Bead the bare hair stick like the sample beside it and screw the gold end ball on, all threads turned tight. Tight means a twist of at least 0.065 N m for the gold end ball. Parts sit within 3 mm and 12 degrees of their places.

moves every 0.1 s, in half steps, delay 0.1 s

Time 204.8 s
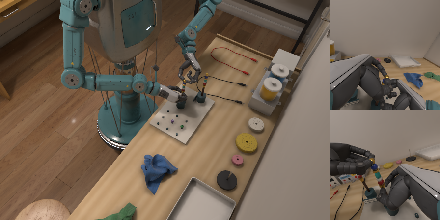C554 R537755462570550551559500419000t519534607i519554608m507544563e417724456 L536734460451556433419500559002t519467607i519444608m506455563e571698572

Lt499488493i502512494
Lt499493495i502508496
Lt499492495i501509495
Lt499490494i499510494
Lt500489493i501512493
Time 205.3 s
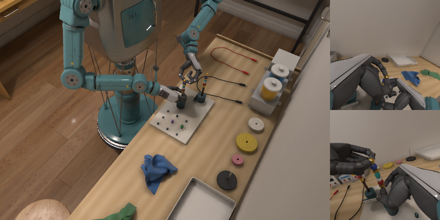C554 R537755461570550551559500419000t519534607i519554608m507544563e417724455 L536734460449556435421501562002t518467607i519444608m506455563e571697572

Rt500515491m500501499 Lt501488492i503513492
Lt501486491i503514491
Rt500512493i502490494
Rt500504498i501496498m500499501 Li503514492
Rt500499500i500501500m500499501
Rt500498500
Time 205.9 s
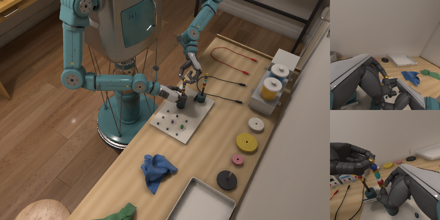C554 R537755462570550551559500419001t519534607i519554608m507545563e417724455 L536734460449556435421501562002t518466607i519444608m506455563e571697572

Rt501497500i500502500
Rt501497500i500502500
Rt500496500i499504500
Rt500498500i499504500
Rt499501500i499505500m500500502
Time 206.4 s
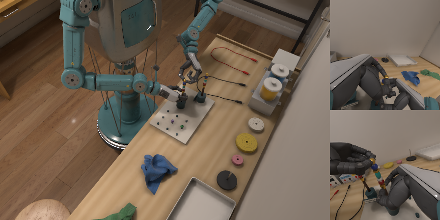C554 R538755462570550551559500419007t519529607i518558608m507544563e417724455 L536734460449556435421501562002t518466607i518444609m506455563e571697572

Ri500503500m500499506
Rt499503500m500498507
Rm500499507
Rm500500505
hold
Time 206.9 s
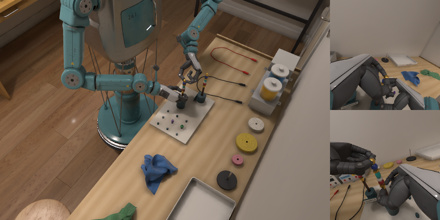C554 R538755462570550551559500419006t518532607i518562608m507543571e417724455 L536734460449556435421501562002t518466607i518444609m506455563e571697572

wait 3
R502500499t499503500i500497500m500500501
Rt499505499i500495500
Rt499500499i500495500
Rt500499499i501495500
Ri501495500
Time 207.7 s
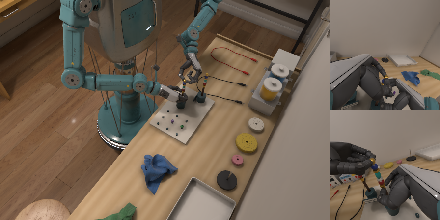C554 R538754462570550551559500419003t517533607i518557608m507543574e418724455 L536734460449556435421501562001t518466607i518444609m506455563e571697572

Ri501495500
Rt500503499i500498499
Rt501509496i501494495m500500498
Rt502514493i502490492m500500497
Rt502514493i503488492m500500497
Rt502515492i503486491m500500497
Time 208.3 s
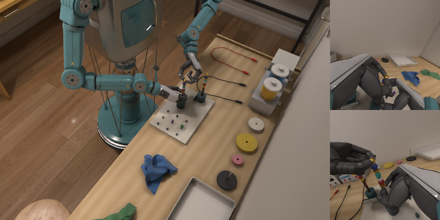C554 R538755462570550551559500419000t518534606i519555608m507543571e418724455 L536734460449556435421501562001t517466607i518444609m506455563e571697572

Rm500500497
Rm500500497
Rm500500497
hold
Rm500500497 Lt501489494i502511494
Lt501496498i501504498
Rm500500497 Lt500501500i500499500
Lt500502500
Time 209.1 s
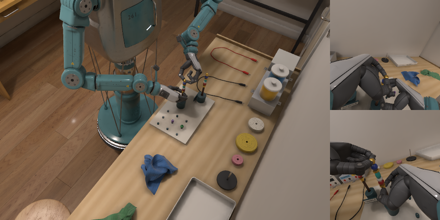C554 R538755462570550551559500419000t518534607i519555608m507543565e417724455 L536734460449556435421501562002t518467607i518443609m506455563e571697572

Lt500503500i500498500
Rm500501499 Lt500503501i500498500
Lt499505500i499494499m500500502
Lt500503500i499493499m500501506
Lt500500499i499495499
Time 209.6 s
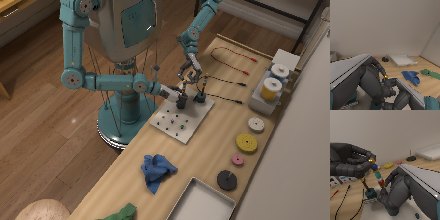C554 R538755462570550551559500419000t518534607i519555608m507544563e418724455 L536734460449556435421500562009t517471607i518439608m506456564e571697572

Rt501513493i502487492m500501499 Lt500498500i500499500m500500506
Rt501508496i502491495 Li500501500m500500506
Rt500506497i501493496 L500500500500492500500m500500505
Rt500507496 L500500500500484500500m500500502
Rt500508496i500492495 L498502501500474500500m500500502e479526491
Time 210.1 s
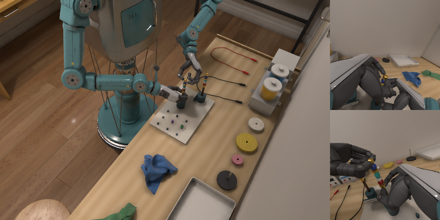C554 R538754462570550551559500419001t518534607i519554608m507545562e418724455 L536734460453556432418500557009t517470607i518436608m506457573e570699572

L497500499500466500500
Rt501509495 L496500500500462500500
Ri502491494 L496502502500460500500
L498500501500460500500
L497500499500460500500e455536465
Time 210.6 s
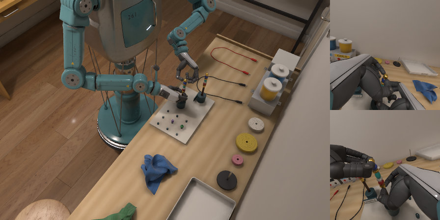C554 R538754462570550551559500419001t517534607i519555608m507545562e418724455 L537734460478556420404500527009t517470607i518436608m506457574e560710567

L497502499500460500500
L497502499500462500500
L497502499500466500500
L497500499500472500500e465514467
L500500500500478500500
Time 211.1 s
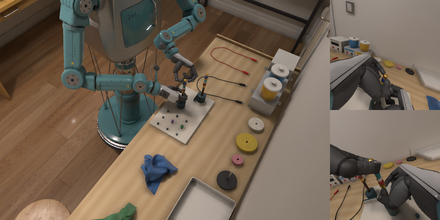C554 R538754462570550551559500419001t517534607i519555608m507545562e418724455 L537734460502556417400500497009t517470607i518436608m506457574e550716560

L500500500502484499500
hold
hold
L500502500
hold
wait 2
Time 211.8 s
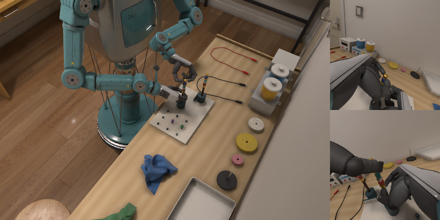C554 R538754462570550551559500419001t517534607i519555608m507545562e418724455 L537734460510557418401500488009t517470607i518436608m506457574e546717556

L503498501t500495500i500505500
hold
L503498501i501505500
Rt501510495i502490494 Lt501502499i501505499
Rt501511494i502489493 Lt501501498i501502498
Rt502513493i503488492 Lt501494496i501507496m500500498
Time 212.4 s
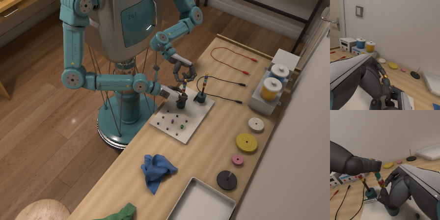C554 R538754462570550551559500419001t517534607i519555608m507545562e418724455 L537734460510557418401500488004t517468607i518441608m506457574e546717556

Lt501487494i502510494m500500497
Lt501486493i502511494m500500497
Ri503487492 Lt501491496i501509496m500500497
Lt501495498i500505498m500500497
Lm500500497
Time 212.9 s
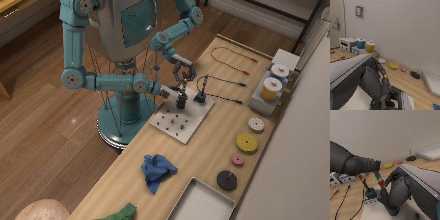C554 R538754462570550551559500419001t517534607i519554608m507545562e418724455 L537734460510557418401500488001t517466606i519443607m506457570e546717556

Lm500500497
Lm500500497
L500500500500504500500
L500500500500510500500m500500497
L501500502500518500500
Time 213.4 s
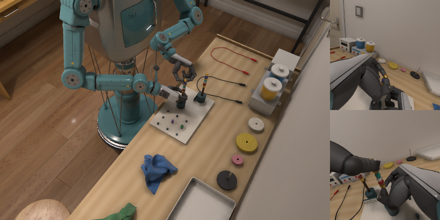C554 R538754462570550551559500419001t517534607i519554608m507545562e418724455 L537734460508557418401500490001t517466606i518443607m507456566e547717557

Rt501514492i503486491 L503500501500526500500
L504500498500532500500m500499498e546476532
L504500498500536500500
L502500499500538500500
L502500499498540501500
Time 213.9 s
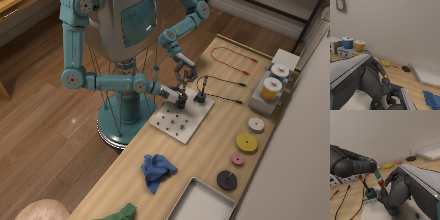C554 R538755462570550551559500419001t518534607i519554608m507545562e418724455 L537734460487557419401500516002t518466606i519443607m507456563e558711565

L502498499498540501500t500493497i501506498e545462531
L502498499500538500500t500493496
L502498499500534500500t500494496i501505498
L502500499500530500500t500494497
L500500500500524500500
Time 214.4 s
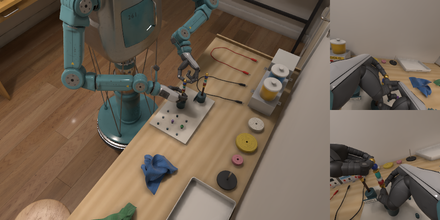C554 R538754462570550551559500419001t518534607i519554608m507545562e418724455 L536734460461556427412501548002t518466606i519443608m507455563e567702571

L500500500500516500500
L500500500500508500500
Lt500494497i501506497
hold
hold
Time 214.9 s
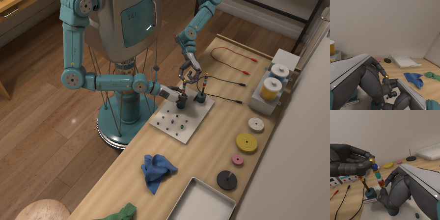C554 R538754462570550551559500419001t518534607i519554608m507545562e417724455 L536734460454556431417501556002t518466606i518443607m507455563e569700572

Lt500493497i501507497
hold
Lt500493496i501507496
Lt501492496
Li502508496
hold
L499500498501502502500t501491495i502508495
L499498498500506500500
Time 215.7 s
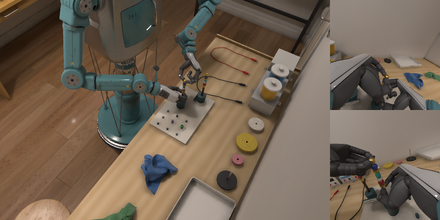C554 R538754462570550551559500419001t518534607i519554608m507545562e417724455 L536734460454556432417500556001t518466606i519443608m507455563e569700572

R501500502500498500500 L502498499500508500500i501509495
L502500499500512500500e514478497
R501502502500496500500 L499500498500518500500
L501498497500522500500
R504500503500496500500 L501498497500522500500
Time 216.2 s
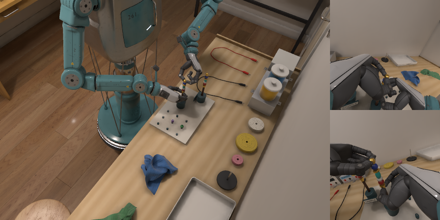C554 R538754461569550552561500420001t518534607i519554608m507545562e418723454 L536734460446556437424500565001t519466606i519443607m507455563e572695571

R500500500500500500500 L498500501500494500500t500490495
hold
Rt501515491
hold
hold
